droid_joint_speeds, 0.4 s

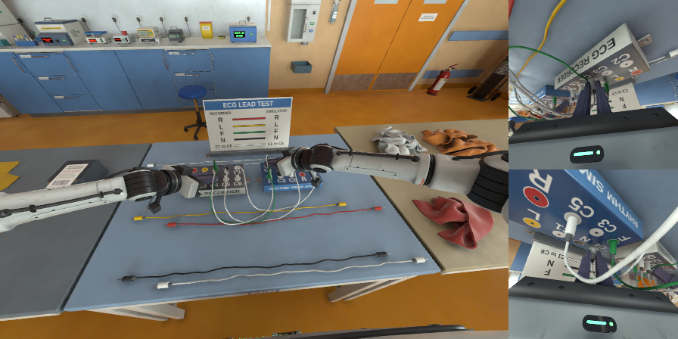R joints 76 41 -100 91 45 -26 43, 641 -102 64, 64 44 -63, -57 82 0, 11. L joints 75 51 -101 105 37 -27 48, 579 120 63, 62 -46 -64, 60 80 0, 11. Torso joints 366. Base. Head -4 46. Camera 151 -6 536, 70 -5 -72, -7 -100 0

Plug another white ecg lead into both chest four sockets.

[0.00, 0.00, 0.00, 0.00, 0.00, 0.00, 0.00, 0.81, 0.00, 0.00, 0.00, 0.00, 0.00, 0.00, 0.00, 0.81, 0.000, 0.000, 0.000, 0.000, 0.00, 0.00]
